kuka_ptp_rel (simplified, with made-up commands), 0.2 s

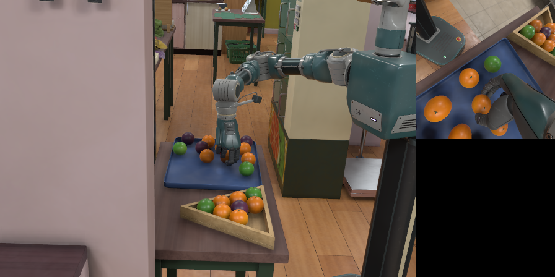R joints 65 66 -74 116 83 -83 -37, 415 -244 800, -5 -49 -87, 7 87 -49, 40, tips 15 17 125, 24 72 126, 6 73 125, -10 41 65, -21 40 59. Torso joints 596. Camera 973 1044 1419, -33 -87 -37, -94 34 3

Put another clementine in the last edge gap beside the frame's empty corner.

PTP_REL {A1 0.45, A2 -0.04, A3 0.32, A4 0.14, A5 0.44, A6 -0.61, A7 0.16}
GRIP(23.9)
SET_middle({middle_x -0.3, middle_y -1.3, middle_z -0.5})
SET_ring({ring_x 0.0, ring_y 0.0, ring_z -1.3})
SET_little({little_x 0.1, little_y 0.0, little_z -1.3})
